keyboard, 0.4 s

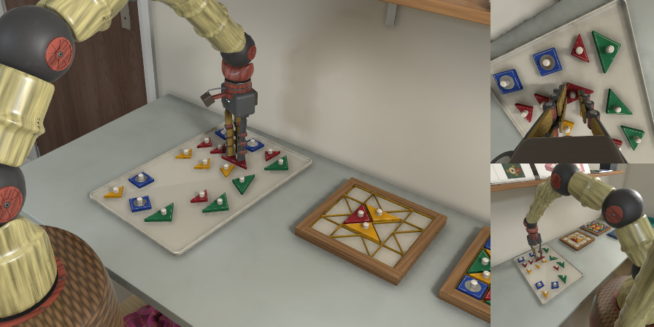R -14 795 1244, 0 100 0, 46 0 -89, 24. Base. Camera 832, 0 56 83, 100 -1 0

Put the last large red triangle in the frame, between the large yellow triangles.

> x15
